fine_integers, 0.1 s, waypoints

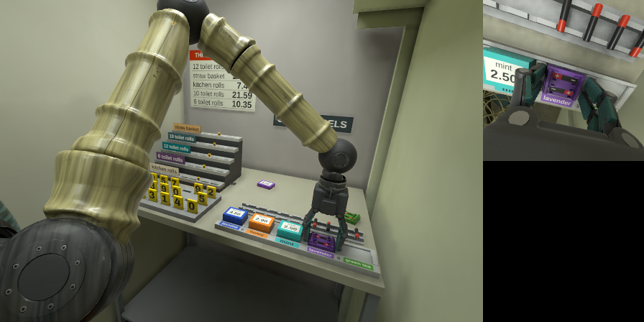R 221 -733 877, -1 0 -100, -63 -78 0, 71. Camera -212 -368 1249, 92 -26 -30, -26 -96 4
22084,-73318,87712,29606,-10504,-104,7122

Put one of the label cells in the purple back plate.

22397,-73356,88917,29639,-10374,-101,7119
